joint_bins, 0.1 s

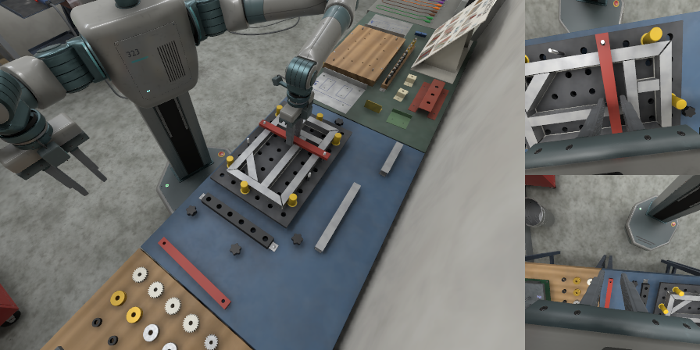R joints 107 63 -77 128 -66 106 -124, 426 -315 257, 0 0 -100, -24 97 0, 38. L joints 106 52 -110 123 94 -79 86, 505 264 80, 0 0 -100, -30 95 0, 37. Torso joints 670. Base. Camera 913 -157 755, -44 30 -85, 60 80 -2

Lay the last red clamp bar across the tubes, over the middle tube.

125 121 127 117 122 128 124 75 133 128 131 127 134 123 127 73 128 128 128 128
